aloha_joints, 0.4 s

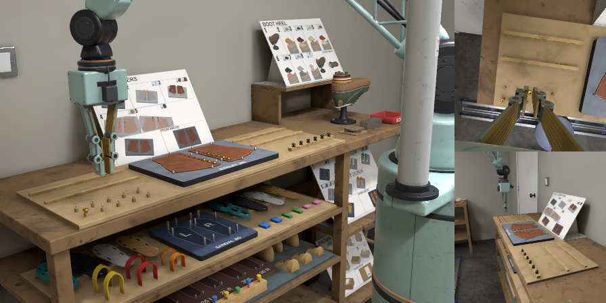R joints -30 42 102 1 36 29, 707 390 104, 0 2 -100, 0 -100 -2, 12. Torso joints 161. Camera -433 1061 477, 69 -67 -26, -70 -71 -2
[-0.517, 0.725, 1.785, 0.024, 0.620, 0.502, 0.07, 0.161]

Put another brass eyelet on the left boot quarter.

[-0.402, 0.692, 1.846, 0.003, 0.603, 0.405, 0.04, 0.161]
